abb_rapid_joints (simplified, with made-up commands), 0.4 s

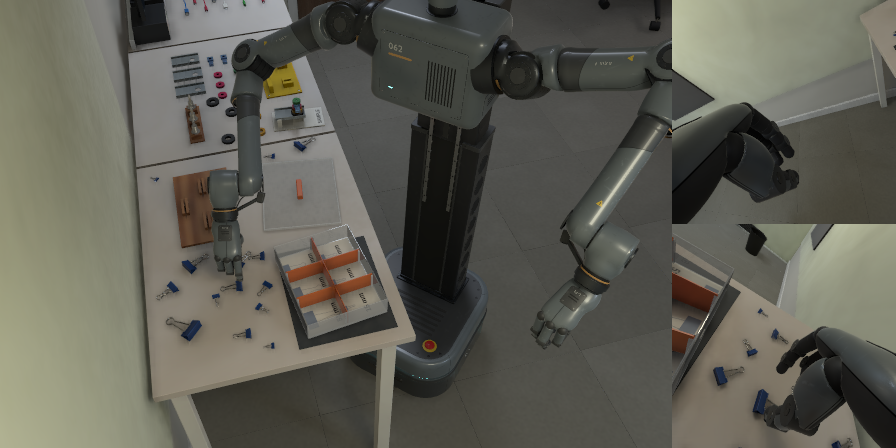R joints 19 61 -49 98 54 -32 6, 551 -274 76, 0 0 -100, 84 54 0, 26, tips 17 17 124, 26 75 125, 6 44 75, -13 40 67. L joints 30 117 -60 119 110 -17 -10, 463 470 260, -1 -1 -100, -96 28 1, 15, tips 17 -31 123, 25 -63 125, 6 -63 125, -13 -41 67. Torso joints 783. Base. Camera 1275 521 1383, -56 -37 -74, -53 85 -3
T_ROB_R: MoveAbsJ [19.3,61.4,-49.3,98.0,53.6,-31.6,6.3], v10, fine, tool0;
T_ROB_R: g_MoveTo 26.2;
T_ROB_R: Set_thumb [16.9,16.8,123.5];
T_ROB_R: Set_index [26.1,75.3,124.6];
T_ROB_R: Set_middle [5.6,43.8,74.6];
T_ROB_R: Set_ring [-13.1,40.2,66.8];
T_ROB_L: MoveAbsJ [29.5,116.7,-60.5,118.6,110.5,-17.3,-10.5], v10, fine, tool0;
T_ROB_L: g_MoveTo 15.2;
T_ROB_L: Set_thumb [17.0,-31.1,123.3];
T_ROB_L: Set_index [24.9,-62.8,124.9];
T_ROB_L: Set_middle [5.6,-62.7,124.9];
T_ROB_L: Set_ring [-13.1,-40.6,66.5];
Set_torso [782.5];
Set_base [0.0,0.0,0.0];

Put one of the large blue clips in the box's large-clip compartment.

T_ROB_R: MoveAbsJ [19.6,60.9,-49.3,96.7,53.9,-31.4,6.1], v20, fine, tool0;
T_ROB_R: g_MoveTo 26.4;
T_ROB_R: Set_thumb [16.6,17.0,123.4];
T_ROB_R: Set_index [26.0,75.6,124.8];
T_ROB_R: Set_middle [5.6,44.1,75.4];
T_ROB_R: Set_ring [-13.1,39.8,67.1];
T_ROB_L: MoveAbsJ [29.5,116.6,-60.5,118.6,110.4,-17.4,-10.5], v10, fine, tool0;
T_ROB_L: g_MoveTo 15.3;
T_ROB_L: Set_thumb [17.2,-31.1,123.3];
T_ROB_L: Set_index [25.3,-63.2,124.7];
T_ROB_L: Set_middle [5.6,-62.6,124.9];
T_ROB_L: Set_ring [-13.3,-40.6,66.6];
